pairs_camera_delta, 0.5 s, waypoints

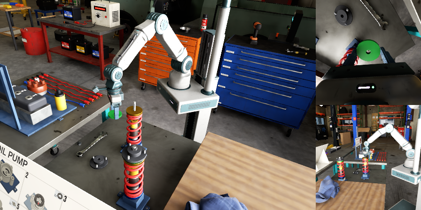R -224 40 1172, -7 85 52, -38 -50 78, 71. Base. Camera 868, 7 -85 -52

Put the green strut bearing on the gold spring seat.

position x=+37 y=-89 z=-75 rotation rx=+0.7 ry=-4.2 rz=-2.5 grip=-6 | base forward=+0 left=+0 turn_left=+0.0
